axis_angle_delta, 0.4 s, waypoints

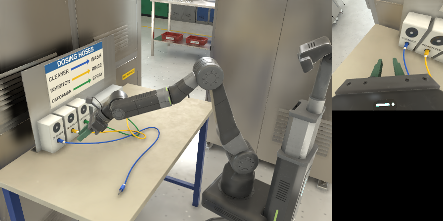R 598 428 955, 53 50 -69, 69 -73 0, 30. Base. Camera -345 1119 1693, 52 -71 -48, -79 -61 3

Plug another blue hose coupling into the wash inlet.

position: -9.8 -0.1 0.1; rotation: 0.06 -0.03 1.00 28.5
base: 0.0 0.0 0.0
